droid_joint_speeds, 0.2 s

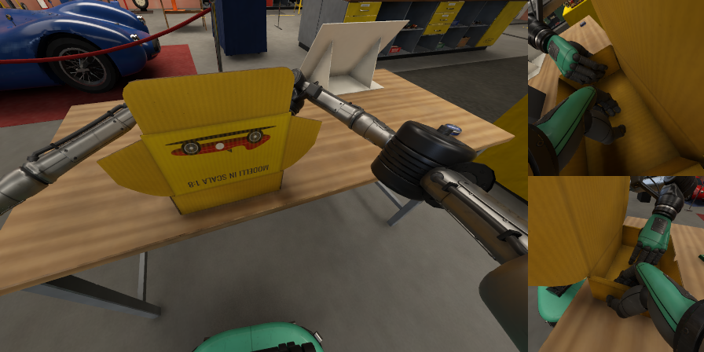R joints 89 17 -72 41 115 -107 -62, 533 -102 823, -53 -10 -84, -20 98 1, 8, tips 21 36 122, 21 58 124, 4 60 123, -12 62 121, -28 63 109. L joints 77 34 -64 85 96 -76 -34, 523 52 801, -22 1 -98, -16 99 4, 25, tips 15 -27 124, 20 -67 125, 4 -67 125, -13 -68 122, -28 -70 109. Torso joints 157. Base. Head -9 35. Camera 184 -13 1193, 65 -12 -75, -15 -99 4

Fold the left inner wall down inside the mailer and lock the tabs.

[0.00, -0.01, 0.00, -0.02, -0.01, 0.00, -0.01, 1.00, -0.003, -0.005, 0.002, 0.003, 0.010, -0.001, 0.000, 0.000, 0.000, 0.000, 0.000, 0.000, 0.000, 0.000, 0.000, 0.00, 0.00, 0.00, 0.00, 0.00, 0.00, 0.00, 0.70, 0.000, 0.000, 0.000, 0.000, 0.000, 0.000, 0.000, 0.000, 0.000, 0.000, 0.000, 0.000, 0.000, 0.000, 0.000, 0.000, 0.000, 0.000, 0.00, 0.00, 0.00]
